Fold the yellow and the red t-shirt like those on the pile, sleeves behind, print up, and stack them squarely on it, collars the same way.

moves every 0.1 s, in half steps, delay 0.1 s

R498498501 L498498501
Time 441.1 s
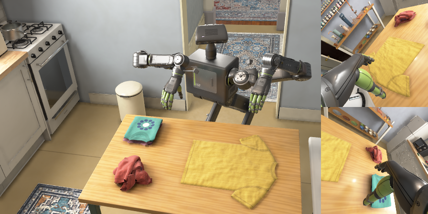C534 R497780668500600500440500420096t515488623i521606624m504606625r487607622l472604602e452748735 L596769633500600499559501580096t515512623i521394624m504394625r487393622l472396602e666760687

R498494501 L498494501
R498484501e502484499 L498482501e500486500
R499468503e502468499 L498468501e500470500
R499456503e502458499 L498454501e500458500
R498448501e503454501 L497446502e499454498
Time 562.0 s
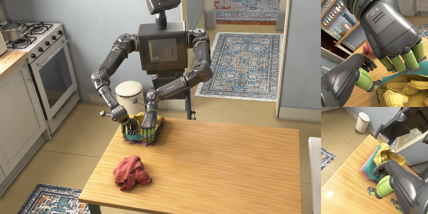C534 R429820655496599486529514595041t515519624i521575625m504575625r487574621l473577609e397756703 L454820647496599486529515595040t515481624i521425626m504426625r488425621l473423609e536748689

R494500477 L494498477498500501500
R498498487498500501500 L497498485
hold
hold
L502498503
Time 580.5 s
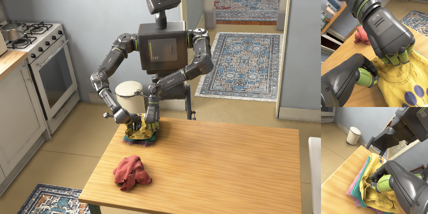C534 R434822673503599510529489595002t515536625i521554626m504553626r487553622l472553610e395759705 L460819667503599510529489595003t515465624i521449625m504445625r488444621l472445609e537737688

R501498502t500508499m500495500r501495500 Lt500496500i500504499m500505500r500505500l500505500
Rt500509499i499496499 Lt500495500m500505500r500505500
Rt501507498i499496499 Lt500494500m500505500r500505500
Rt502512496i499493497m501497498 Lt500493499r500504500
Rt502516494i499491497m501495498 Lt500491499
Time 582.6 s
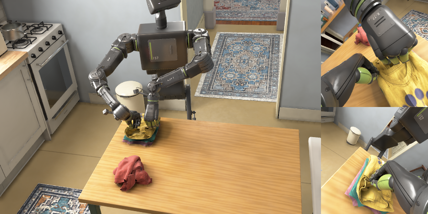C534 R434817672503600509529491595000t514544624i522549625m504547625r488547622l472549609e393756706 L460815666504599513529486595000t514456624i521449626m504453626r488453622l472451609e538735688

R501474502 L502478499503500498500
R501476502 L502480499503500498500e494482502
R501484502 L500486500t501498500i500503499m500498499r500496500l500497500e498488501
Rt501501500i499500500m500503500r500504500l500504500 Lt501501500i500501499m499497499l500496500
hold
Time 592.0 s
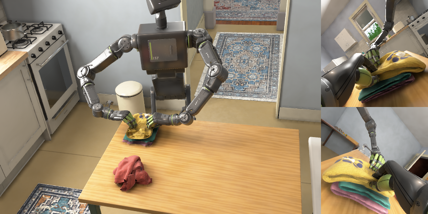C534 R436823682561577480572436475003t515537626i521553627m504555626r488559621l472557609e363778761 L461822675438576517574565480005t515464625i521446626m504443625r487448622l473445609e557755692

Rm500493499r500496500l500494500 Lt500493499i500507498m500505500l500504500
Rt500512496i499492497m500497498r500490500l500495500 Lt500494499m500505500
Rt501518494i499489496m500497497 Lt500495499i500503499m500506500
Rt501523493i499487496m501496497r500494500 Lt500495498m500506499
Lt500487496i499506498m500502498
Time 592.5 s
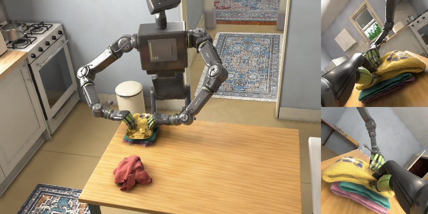C534 R436823682561577479573436475002t515536626i522553627m504552626r487549622l472549610e363778761 L461822675438576517574565480001t515465626i521449626m504449627r487452621l472451609e557755692

Ri498487495 Lt501481494i499509497m500503497
Lt502476493i499511496m500504497
Rt501523492
hold
hold
R501490502 L503490501
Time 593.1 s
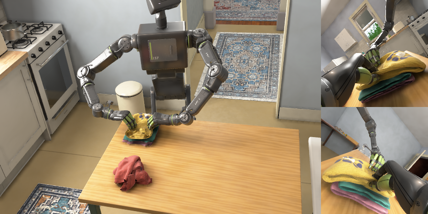C534 R436823682561577479573436475001t515536626i522552626m505552626r487549622l472549609e363778761 L461822675438576517574565480000t516463626i523449626m503449626r487453621l472451609e557755692

R498482501 L504482499t501478492
R497476499 L504478499
R497476499 L504478499
R499478498 L503476498
R500478500 L503478498
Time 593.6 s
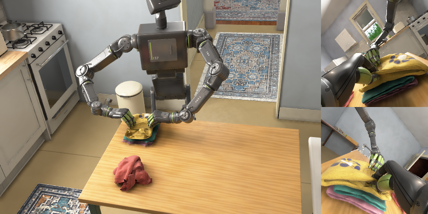C534 R435818682561577479573436475001t515536626i522552626m505552626r487549622l472549609e362776762 L461817674438576517574564480000t516463626i523448626m503449626r487453621l472451609e558752691

R500486500 L504486499
L503494501
R501498502
hold
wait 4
L499494503t501480493i497511496m501504498r500499501l500499500
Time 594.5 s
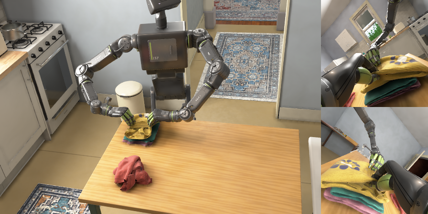C534 R435816681561577479573436475001t515536626i522552626m505552626r487549622l472549609e362775762 L461815674438576517574565480000t516463626i523448626m503449626r487453621l472451609e559750691

L497492502t500489496i498500500m501498499r500494501l499494501
L497490502t500501498i499493500m501491499r500487501l499489501
L496490505t500507499i500489500m500490500r500489500l500488500
L496490505t500509499i500489499m500490500r501493499l500489500
L498492504i500492499m500495500r500494499l501494499
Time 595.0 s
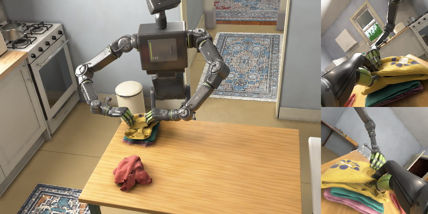C534 R434816681561577479573436475001t515536626i522552626m505552626r487549622l472549609e362775762 L460813674438576517574565480011t515466625i521441626m504440625r487441622l472439610e558749691

Lt500502500i500498499l501496500
hold
L501498502l500499500
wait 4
L501502502t500494500i500504500m500505500r500504500l500505500
L501508502
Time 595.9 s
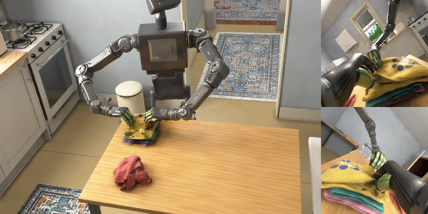C534 R434816681561577479573436475001t515536626i522552626m505552626r487549622l472549609e362775762 L460813674438576517574565480018t515470625i521436625m504436625r487436621l472434609e558749691

L502510503i500504500m500505500r500504500l500505500
L502510503t500495500i500504500m500505500r500504500l500505500
L503510501t500495500i500504500m500505500r500504500l500505500
L503510501t500495500i500504500m500505500r500504500l500505500
Lt500495500i500505500m500505500r500505500l500506500
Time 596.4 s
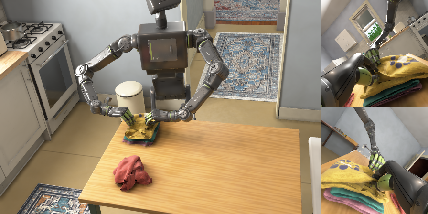C534 R434816681561577479573436475001t515536626i522552626m505552626r487549622l472549609e362775762 L460816674438576517574565480004t515462625i521442625m504444625r487442621l472442609e557751691

Lt500493500i500505500m500505500r500505500l500506500
Lt500492499i500506499m500506499r500505500l501506500
Lt500496499i499508499m500507499r501505500
Lt500497498i499508498r501505500
Lt500487497i499505498m500504498
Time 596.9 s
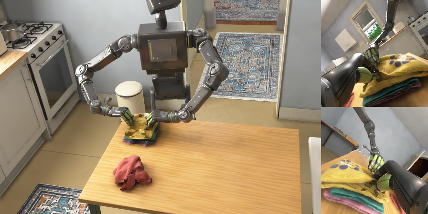C534 R434816681561577479573436475001t515536626i522552626m505552626r487549622l472549609e362775762 L460817674438576517574565480001t515462626i522445627m504447627r487450621l473450610e557752691

Lt501479495i499506497m500503497r500502500
Lt502474492i499508496m501505496
Lt502476492i499511496
hold
hold
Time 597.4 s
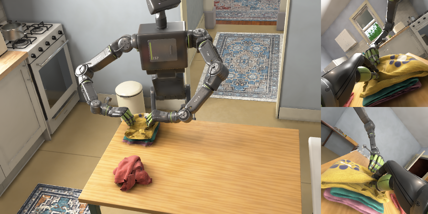C534 R434816681561577479573436475001t515536626i522552626m505552626r487549622l472549609e362775762 L460817674438576517574565480000t515459626i521444627m504446627r488453622l473451609e557752691

hold
R502494499 L503494498
R499492496 L506488491
R498492494 L509486489
R500492493 L509488489
R500490493 L508488487
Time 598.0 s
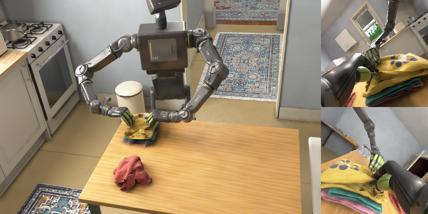C534 R434815680561577479573436475001t515536626i522552626m505552626r487549622l472549609e362775761 L461815672438576517574565481000t515459626i521444627m504446627r488453622l473451609e557751691

R499492496 L507488488
L504490495
R503496501 L503496501
hold
hold
R501498502
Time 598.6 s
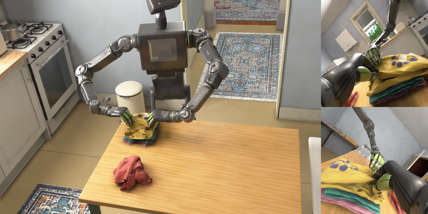C534 R434814679561577480573436475001t515536626i522552626m505552626r487549622l472549609e362775760 L462813670438576517574564480000t515459626i521444627m504446627r488453622l473451609e557749691

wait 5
R502496499 L502496499
R501494497 L501494494
R500492493 L500492490
R498490489 L501492487
R497490488 L501492487
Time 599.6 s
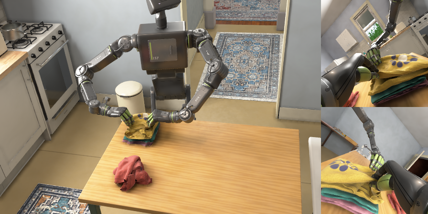C534 R433813677561577479573436475001t515536626i522552626m505552626r487549622l472549609e362775759 L461812668438576517574564480000t515459626i521444627m504446627r488453622l473451609e557749691

R499492488 L501492484
R499494488 L500494486
R498496489 L501496487
R498496489 L501496487
R499496488 L500496486
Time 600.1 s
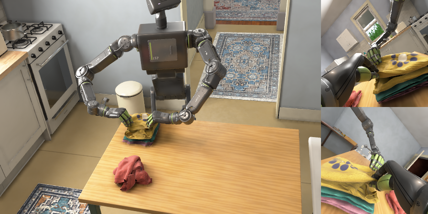C534 R432812673561577480573436475001t515536626i522552626m505552626r487549622l472549609e363776756 L461811663438576517574564480000t515459626i521444627m504446627r488453622l473451609e553749690

R499496488 L500498486
R499498488 L501500487
R498500489 L501500487
R498500489 L500500486
R500502490e504500485 L500500486
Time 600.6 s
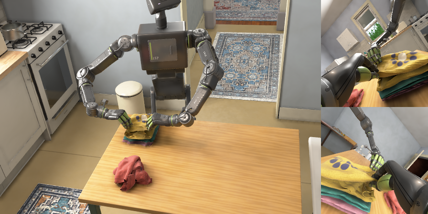C534 R431812670561577480573436475001t515536626i522552626m505552626r487549622l472549609e364777754 L461812659438577517574564481000t515459626i521444627m504446627r488453622l473451609e551751690

R500502490 L498502487
R499502488 L498502487e484522501
R499504488 L501504487e485524503
R499502491 L500502490e484516501
R499502496 L500500493e487516502
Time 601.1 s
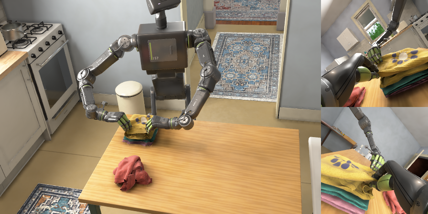C534 R431813666561577480573436475001t515536626i522552626m505552626r487549622l472549609e366777751 L460813655438577517574564481000t515459626i521444627m504446627r488453622l473451609e547755690

R502500499 L501500497
hold
R501498502
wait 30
R503502501 L504504499
R502508499 L506510498
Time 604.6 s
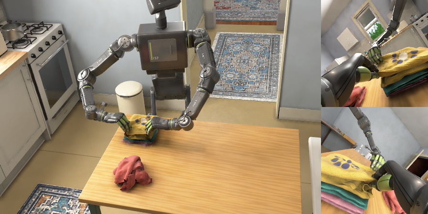C534 R430814666561577480573436475001t515536626i522552626m505552626r487549622l472549609e367778750 L460813654438577517574564481000t515459626i521444627m504446627r488453622l473451609e545757691

R502510499 L504512499
R503510498 L503512498
R503510498 L503512498
R503508498 L503510498
L504506499
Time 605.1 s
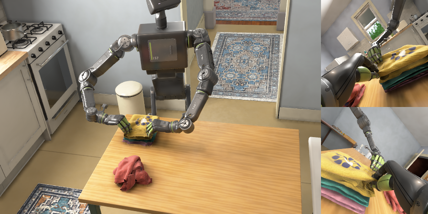C534 R431817665561577480573436475001t515536626i522552626m505552626r487549622l472549609e368779749 L460817653438576517574564481000t515459626i521444627m504446627r488453622l473451609e543760691

hold
R501498502
hold
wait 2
R504494502 L499494503
R506492501t501515495i499495498m499500498r500504500l499505501 L498492504t501487495i500506497m500503497r499494501l498495501
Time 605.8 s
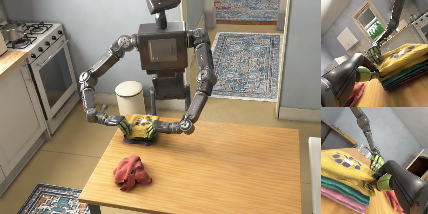C534 R431818664561577480573436475001t515536626i522552626m505552626r487549622l472549609e368780748 L460818653438577517574564481000t515459626i521444627m504446627r488453622l473451609e542761692

R504492499t500500498i499507500m499510500r500509500l498513501 L498490504t500504499i500494500m500492499r499487501l497484501
R504492502t500489498i499514499m499516500r500518500l499520501 L499492503t500515499i500487500m500486498r499479500l499477501
R504492502t500486499i499516500m500514500r501514500l501519500 L499492503t500516498i499486499m500486499r500482501l501483500
R501492502t500487499i500515499m500509499r501508499l502511499 Lt500514499i500491499m500491499r501490499l502493499
Rt500495500i500506500r500506499 L501494502t500506499i500497499m500497500r501496499l501497499
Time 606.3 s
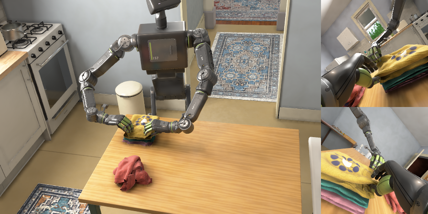C534 R431816664561577480573436475026t515526625i521566626m504568626r487565622l471570611e368780748 L459817653438577517574564481025t515472625i521431626m504432625r487432623l472429611e542760691

R501494502m500501500 L504494502t500502500l501499499
R499494503i500499500 L506494501i500501500
R493496505 L510496500
R487498506 L516496499
R481498508 L521496498
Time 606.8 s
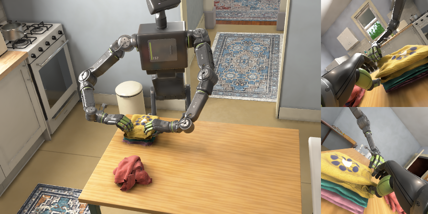C534 R430816664561577480573436475031t515524625i521569626m504570625r487570621l472572610e368779749 L461816653438577517574564481030t515476624i521431625m504430625r488430621l473428609e543759691

R476496511 L525496495
R472496512 L530496494
R469496511 L533498495
R466496514 L533496495
R461492514501500502500 L536492492499500498500
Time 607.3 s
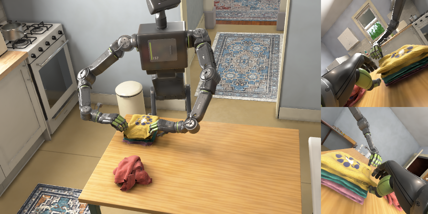C534 R421815667561577479573436475031t515524625i521569626m504569625r487570621l472572610e365777752 L469816650438577517574564481030t515476624i521431625m504430625r488430621l473428609e547759691

R457488515501500504500e484478508 L541486489498502497500
R451482517501500504500e481472511 L549482486499502496500
R448480516502500503500 L550480485499500496500
R466486511 L533484492
hold
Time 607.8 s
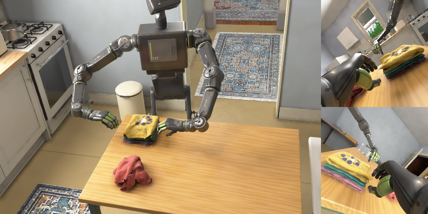C534 R408812670558579480574438474031t515524625i521569626m504569625r487570621l472572610e361772755 L480812646440579516576562480030t515476624i521431625m504430625r488430621l473428609e551756691

hold
hold
hold
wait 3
R499484503501504504500 L505484504499496496500
R496470501504510509500 L509470503499492491500
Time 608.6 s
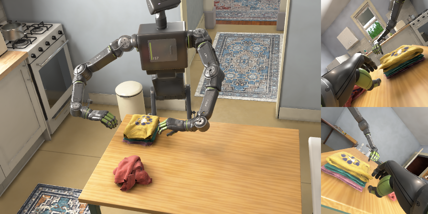C534 R408812671558579480574439474031t515524625i521569626m504569625r487570621l472572610e361771755 L480812646441579516576561480030t515476624i521431625m504430625r488430621l473428609e552756691

R493452500507516514500 L515452504498488489500
R492440498510518518500 L518442505498486487500e548426503
R489436498510520518500 L519436504499484484500e542418505
R488438496510522518500 L518438505499484484500
R491438497510520518500 L518440505499486484500
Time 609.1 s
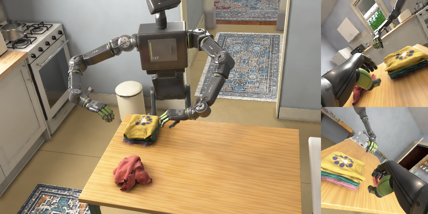C534 R405798670542588479577453457031t515524625i521569626m504569625r487570621l472572610e355759761 L484798646450586507586551490030t515476624i521431625m504430625r488430621l473428609e565738692

R491438497510520518500 L517438503499486484500e528440517
R489438495510522518500 L518438502499484484500
R491438497510520518500 L517440503499484484500e519440521
R492448498509516513500 L514450503498488487500e513458515
R494466499507512510500 L511466502499492491500
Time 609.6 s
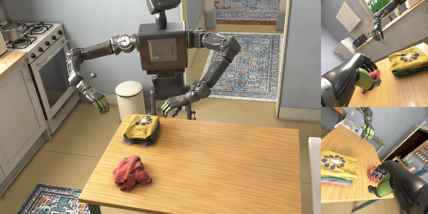C534 R401782668523596481574470439031t515524625i521569626m504569625r487570621l472572610e353748763 L489782646463593499593537502030t515476624i521431625m504430625r488430621l473428609e573720697

R500482500 L506482501
hold
R501498502 L502498503
L502498503500500500500
hold
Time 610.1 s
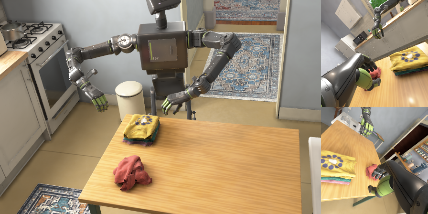C534 R400780668519597483572474436031t515524625i521569626m504569625r487570621l472572610e353747762 L490779646466594498594534505030t515476624i521431625m504430625r488430621l473428609e574716699

L498496501501498502500
L493492497501496504500
L484486491498490508500
L475482485498484511500
L469476480499480516500
